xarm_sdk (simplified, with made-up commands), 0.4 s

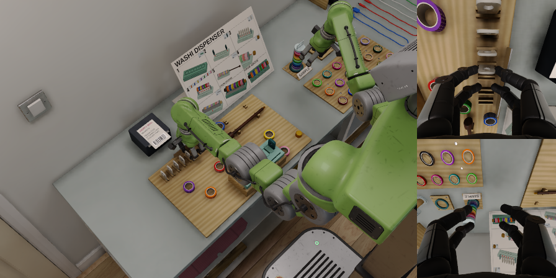R 541 -387 207, 28 0 -96, 0 100 0, 50, tips 18 -33 147, 18 33 147, -18 33 147, -18 -33 147. L 627 163 49, 0 0 -100, 100 1 0, 26, tips 18 21 146, 18 -21 146, -18 -16 145, -18 17 145. Base. Camera -86 640 1462, 42 -33 -84, -68 -74 -5
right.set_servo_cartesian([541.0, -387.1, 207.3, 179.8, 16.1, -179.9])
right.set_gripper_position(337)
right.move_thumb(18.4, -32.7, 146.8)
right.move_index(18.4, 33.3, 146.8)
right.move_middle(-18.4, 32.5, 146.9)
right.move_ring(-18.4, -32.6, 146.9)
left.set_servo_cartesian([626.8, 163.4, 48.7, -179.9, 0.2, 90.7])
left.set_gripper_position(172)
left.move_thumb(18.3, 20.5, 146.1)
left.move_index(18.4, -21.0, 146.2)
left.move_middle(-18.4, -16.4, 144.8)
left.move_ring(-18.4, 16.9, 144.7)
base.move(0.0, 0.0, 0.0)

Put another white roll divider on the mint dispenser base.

right.set_gripper_position(339)
right.move_thumb(18.4, -33.1, 146.6)
right.move_index(18.4, 33.3, 147.1)
right.move_middle(-18.4, 33.3, 147.1)
right.move_ring(-18.4, -33.3, 147.1)
left.set_servo_cartesian([623.5, 161.8, 65.0, -179.9, 0.1, 90.7])
left.set_gripper_position(64)
left.move_thumb(18.3, 8.6, 142.4)
left.move_index(18.4, -4.1, 140.9)
left.move_middle(-18.4, -6.4, 142.0)
left.move_ring(-18.4, 7.1, 141.8)
